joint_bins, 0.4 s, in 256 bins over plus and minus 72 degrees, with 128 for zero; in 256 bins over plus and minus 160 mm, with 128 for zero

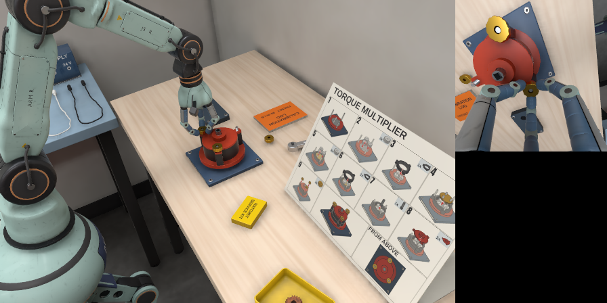R joints -8 11 110 -2 48 -117, 418 57 97, 1 0 -100, -59 81 0, 21, tips 0 -19 147, 16 9 147, -15 9 146. Torso joints 228. Base. Camera 122 -908 791, 27 74 -62, 89 -44 -14

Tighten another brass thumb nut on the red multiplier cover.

128 127 129 127 127 215 10 128 131 126 126 126 125 131 126 125 128 128 128 128
